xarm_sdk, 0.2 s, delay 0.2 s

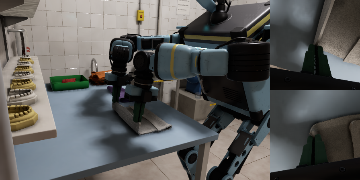R 548 -165 819, 12 0 -99, -99 1 -12, 3. L 554 60 820, 14 1 -99, -99 -1 -14, 4. Base. Camera 885 659 1129, -45 -85 -28, -89 46 3
right.set_servo_cartesian([548.1, -165.4, 818.8, -173.2, 0.1, -90.4])
right.set_gripper_position(20)
left.set_servo_cartesian([553.7, 59.9, 819.7, -172.0, 0.3, -89.5])
left.set_gripper_position(29)
base.move(0.0, 0.0, 0.0)

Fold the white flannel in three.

right.set_servo_cartesian([512.6, -164.6, 835.3, -166.4, -0.3, -90.4])
right.set_gripper_position(0)
left.set_servo_cartesian([515.4, 60.3, 835.9, -165.4, 0.3, -89.4])
left.set_gripper_position(49)
